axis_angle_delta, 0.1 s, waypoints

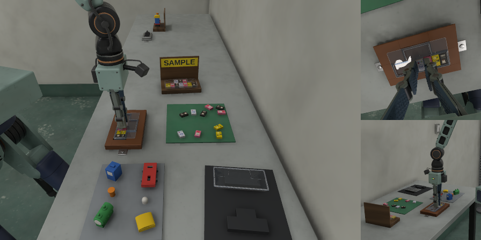R 327 198 843, 1 1 -100, 33 -95 0, 15. Camera 661 -300 1272, -24 76 -60, 95 30 0

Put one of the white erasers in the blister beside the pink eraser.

position: 0.1 0.0 -0.1; rotation: -0.70 0.24 -0.67 0.5; gripper: 2.1
